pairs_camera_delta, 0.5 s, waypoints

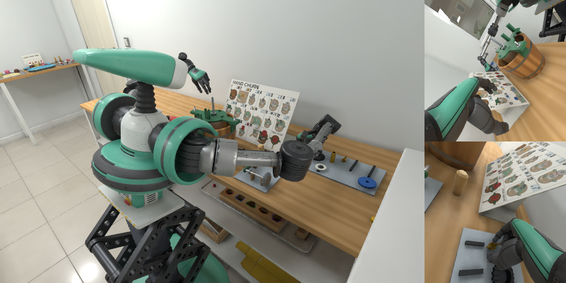R 417 54 1089, 9 85 52, -38 -46 81, 13, tips 15 27 124, 15 66 125, 6 44 74, -10 40 66, -22 39 59. L -45 -287 1345, 45 78 44, -48 -20 85, 76, tips 16 -1 124, 24 -93 126, 6 -92 125, -10 -40 66, -21 -39 60. Base. Camera 669, -9 -85 -52

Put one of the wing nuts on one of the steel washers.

R: position x=+0 y=+0 z=+0 rotation rx=-0.2 ry=-0.4 rz=+0.2 grip=-13 thumb thumb_x=+0 thumb_y=+8 thumb_z=+0 index index_x=+0 index_y=-7 index_z=+0 middle middle_x=+0 middle_y=+0 middle_z=+0 ring ring_x=+0 ring_y=+0 ring_z=+0 little little_x=+0 little_y=+0 little_z=+1 | L: position x=-1 y=+0 z=-1 grip=-1 thumb thumb_x=+0 thumb_y=+0 thumb_z=+0 middle middle_x=+0 middle_y=+0 middle_z=+0 ring ring_x=+0 ring_y=+0 ring_z=+0 little little_x=+0 little_y=+0 little_z=+0 | base forward=+0 left=+0 turn_left=+0.0
